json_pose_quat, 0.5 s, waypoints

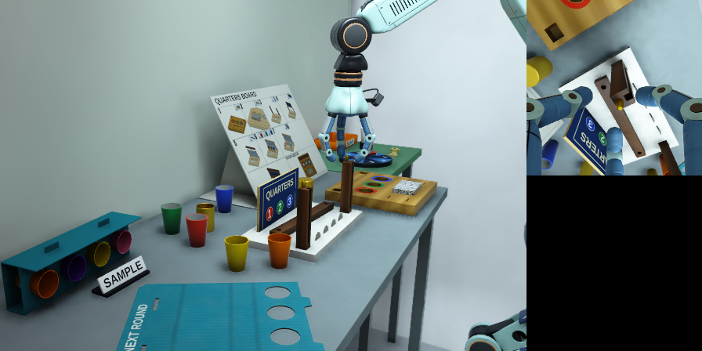R 439 232 146, 0 0 -100, -45 89 0, 49, tips 0 -33 146, 28 16 146, -28 16 146. Base. Camera 139 1308 398, 40 -88 -26, -91 -42 1
{"arm": {"position": [0.439, 0.232, 0.146], "rotation": [0.000, 0.229, -0.973, 0.001], "gripper": 0.049, "thumb": [0.000, -0.033, 0.146], "index": [0.028, 0.016, 0.146], "middle": [-0.028, 0.016, 0.146]}, "base": [0.000, 0.000, 0.000]}

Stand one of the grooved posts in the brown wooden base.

{"arm": {"position": [0.439, 0.232, 0.055], "rotation": [0.000, 0.228, -0.974, 0.001], "gripper": 0.051, "thumb": [0.000, -0.034, 0.147], "index": [0.029, 0.017, 0.147], "middle": [-0.030, 0.016, 0.147]}}
